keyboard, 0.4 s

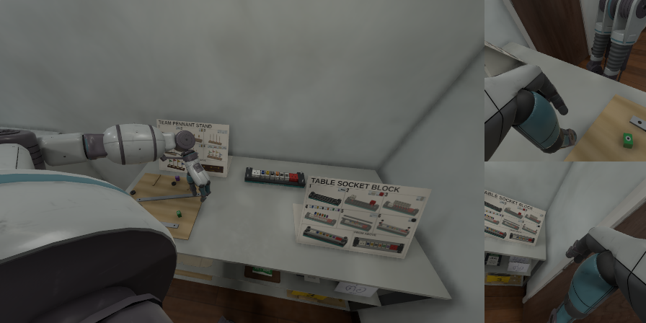R 465 142 -284, 0 100 0, 56 0 83, 119, tips 21 -14 152, 30 130 154, 6 130 154. L -199 627 422, -14 97 -18, -80 0 60, 17, tips 21 -32 153, 23 -84 155, 9 -54 93. Base. Head 34 44. Camera 731, 0 70 72, 100 0 0

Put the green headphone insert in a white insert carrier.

L> a70 f9 s35 e23
